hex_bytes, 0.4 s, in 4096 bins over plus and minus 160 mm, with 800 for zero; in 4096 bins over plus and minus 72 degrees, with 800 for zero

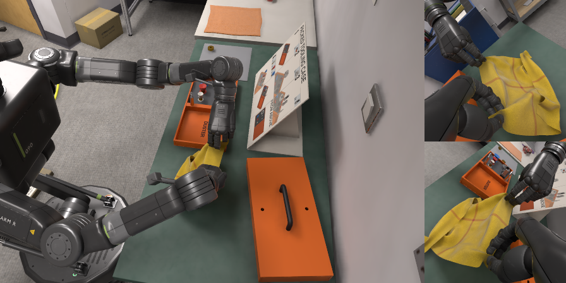R -20 743 441, 0 100 0, 24 0 97, 0, tips 16 41 122, 23 56 125, 6 56 124, -10 43 56, -22 42 51. L 14 739 621, 1 100 -1, 16 0 99, 0, tips 16 -42 122, 24 -57 125, 6 -55 124, -10 -43 56, -22 -42 51. Base. Camera 862, 0 77 64, 100 0 0

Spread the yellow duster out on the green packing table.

7EC7FF6B8802812800FEA8008008008008008008008008008008008008008008007E27FF6B88008107FFFF1800800800800800800800800800800800800800800800800800800
